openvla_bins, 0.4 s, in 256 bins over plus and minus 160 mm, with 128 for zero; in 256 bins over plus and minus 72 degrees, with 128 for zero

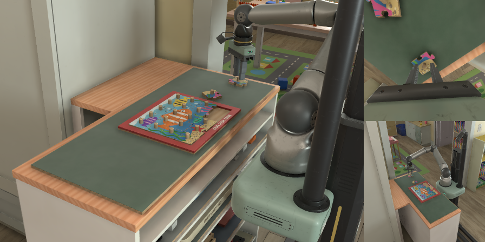R 214 -173 1633, -3 88 47, -42 -43 80, 30. Base. Camera 643, 3 -89 -46

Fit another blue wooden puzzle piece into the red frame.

127 134 131 128 128 128 69 128 128 128
